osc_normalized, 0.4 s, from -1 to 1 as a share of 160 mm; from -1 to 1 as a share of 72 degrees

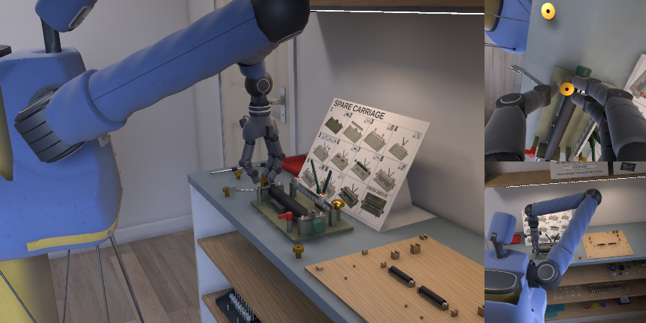R 581 -19 94, 0 1 -100, 89 45 0, 20, tips 0 -22 176, 15 21 178, -15 21 178. Base. Camera 323 -1454 597, 13 94 -30, 99 -15 -5

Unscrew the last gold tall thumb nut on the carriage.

[0.000, 0.000, 0.000, 0.000, 0.000, 0.000, 1.00, 0.000, 0.053, -0.017, 0.000, -0.047, -0.015, 0.000, -0.044, -0.010, 0.000, 0.000, 0.000]
